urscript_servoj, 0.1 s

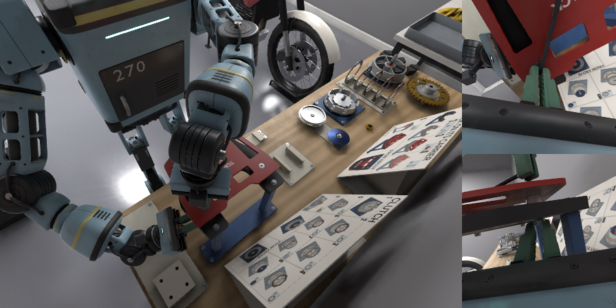R joints 48 35 -64 72 14 57 40, 518 -110 168, 32 84 43, 93 -36 0, 11. L joints 106 -14 -91 43 95 -92 -167, 521 -105 253, 0 -1 -100, 70 72 0, 4. Torso joints 504. Base. Camera 717 -216 771, -42 39 -82, 63 77 5
servoj([0.8395, 0.6106, -1.1161, 1.2506, 0.2453, 0.9992, 0.7020]) # right
rq_move(229) # right
servoj([1.8476, -0.2509, -1.5867, 0.7554, 1.6561, -1.5976, -2.9074]) # left
rq_move(245) # left
set_torso([0.504])
set_base([0.000, 0.000, 0.0000])

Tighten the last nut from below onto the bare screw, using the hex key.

servoj([0.8735, 0.6018, -1.1430, 1.2070, 0.2237, 1.0533, 0.7534]) # right
rq_move(255) # right
servoj([1.8469, -0.2503, -1.5878, 0.7580, 1.6545, -1.5964, -2.9039]) # left
rq_move(255) # left
set_base([0.000, 0.000, -0.0002])
